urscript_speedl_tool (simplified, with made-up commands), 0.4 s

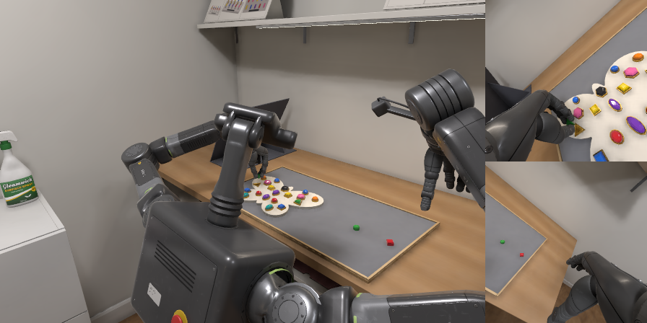R 351 316 598, 0 100 0, 77 0 63, 96, tips 15 -12 123, 21 106 124, 4 106 125, -13 107 122, -28 104 102. L 28 501 1168, 0 100 1, -81 1 -59, 5, tips 16 -35 125, 24 -54 126, 6 -57 125, -10 -41 62, -22 -39 56. Base. Camera 561, -2 36 93, 100 6 0

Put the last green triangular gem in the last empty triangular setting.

right: speedl(in_tool([0.000, 0.001, 0.000, 0.00, 0.00, 0.00]), a=5)
right: rq_move(0)
right: set_thumb([0.000, 0.000, 0.000])
right: set_index([0.000, 0.000, 0.000])
right: set_middle([0.000, 0.000, 0.000])
right: set_ring([0.000, 0.000, 0.000])
right: set_little([0.000, 0.000, 0.000])
left: speedl(in_tool([0.004, 0.016, 0.025, -0.02, 0.00, -0.08]), a=5)
left: rq_move(255)
left: set_thumb([0.000, 0.000, 0.000])
left: set_index([0.000, 0.000, 0.000])
left: set_middle([0.000, 0.000, 0.000])
left: set_ring([0.000, 0.000, 0.000])
left: set_little([0.000, 0.000, 0.000])
set_base([0.000, 0.000, 0.000])
